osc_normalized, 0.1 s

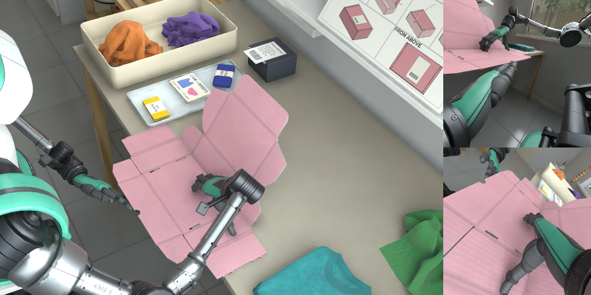R 505 -87 777, 0 1 -100, -7 100 1, 96, tips 15 -37 106, 21 130 107, 4 132 107, -13 131 104, -30 124 84. L 254 68 728, -26 -77 -59, -80 51 -31, 29, tips 55 -104 74, 27 -142 98, 4 -153 102, -17 -142 102, -40 -123 85. Base. Camera 80 -850 1871, 36 61 -70, 87 -50 1

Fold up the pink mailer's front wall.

[0.000, 0.000, 0.000, 0.000, 0.000, 0.000, -1.00, 0.000, 0.000, 0.000, 0.000, 0.000, 0.000, 0.000, 0.000, 0.000, 0.000, 0.000, 0.000, 0.000, 0.000, 0.000, -0.004, -0.029, 0.091, -0.041, 0.063, 0.004, 0.40, 0.000, 0.000, 0.000, 0.000, 0.000, 0.000, 0.000, 0.000, 0.000, 0.000, 0.000, 0.000, 0.000, 0.000, 0.000, 0.000, 0.000, 0.000]
